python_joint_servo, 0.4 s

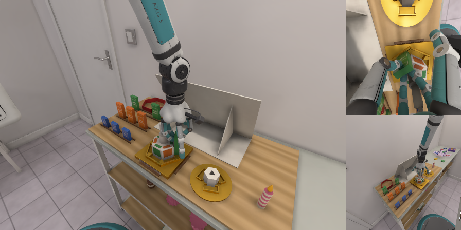R joints 29 49 108 -3 22 -140, 484 -242 111, -1 -2 -100, -40 92 -2, 16, tips 0 -17 147, 89 -29 145, 9 12 147, -9 12 147, -89 -29 145. Torso joints 874. Base. Camera 107 -462 497, 71 44 -55, 52 -86 -2
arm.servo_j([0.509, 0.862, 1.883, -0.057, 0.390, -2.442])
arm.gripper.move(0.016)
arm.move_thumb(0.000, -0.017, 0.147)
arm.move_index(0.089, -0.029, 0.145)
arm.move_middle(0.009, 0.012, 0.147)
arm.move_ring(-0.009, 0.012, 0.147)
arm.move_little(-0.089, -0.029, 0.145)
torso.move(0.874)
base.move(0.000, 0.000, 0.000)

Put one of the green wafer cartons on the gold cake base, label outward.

arm.servo_j([0.509, 0.859, 1.884, -0.058, 0.392, -2.440])
arm.gripper.move(0.019)
arm.move_thumb(0.000, -0.019, 0.146)
arm.move_middle(0.010, 0.014, 0.147)
arm.move_ring(-0.010, 0.014, 0.147)
